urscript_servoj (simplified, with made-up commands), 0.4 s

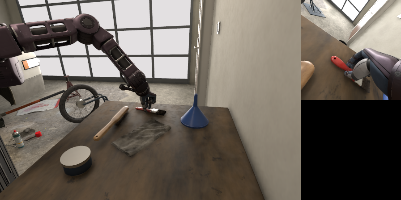R joints 101 -6 146 80 -70 -51 -123, 579 -217 13, 0 0 -100, 84 54 -1, 12, tips 12 25 105, 20 49 105, 6 51 105, -8 34 50, -18 33 45. Torso joints 734. Camera 213 -872 381, 47 79 -40, 85 -53 -4
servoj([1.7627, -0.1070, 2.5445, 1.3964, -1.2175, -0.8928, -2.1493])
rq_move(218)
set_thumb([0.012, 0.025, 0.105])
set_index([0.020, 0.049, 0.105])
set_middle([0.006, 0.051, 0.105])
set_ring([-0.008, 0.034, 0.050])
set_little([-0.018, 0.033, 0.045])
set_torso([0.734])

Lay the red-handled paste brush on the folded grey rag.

servoj([1.8252, -0.1027, 2.5564, 1.4483, -1.2342, -0.8924, -2.1516])
rq_move(255)
set_thumb([0.014, 0.043, 0.099])
set_index([0.019, 0.042, 0.102])
set_middle([0.005, 0.042, 0.101])
set_ring([-0.008, 0.035, 0.048])
set_little([-0.018, 0.034, 0.044])
